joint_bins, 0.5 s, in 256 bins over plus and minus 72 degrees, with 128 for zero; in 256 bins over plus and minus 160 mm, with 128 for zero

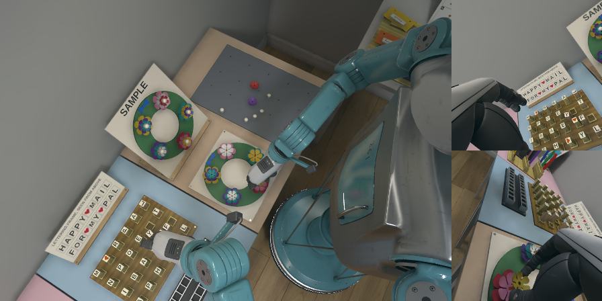R joints 22 24 -61 115 15 -67 22, 337 -6 53, 0 0 -100, 70 71 0, 11, tips 15 28 124, 15 66 125, 6 43 70. L joints 64 57 -51 124 52 -89 55, 473 250 303, 0 0 -100, -100 0 0, 96, tips 15 12 123, 21 -106 124, 4 -106 125. Torso joints 391. Base. Camera 344 286 1092, 11 -33 -94, -97 -25 -2

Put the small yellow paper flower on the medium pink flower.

127 128 128 127 127 130 128 20 128 128 128 128 128 128 128 128 128 128 128 128 128 128 128 128 255 128 128 128 128 128 128 128 128 128 128 128 128 128
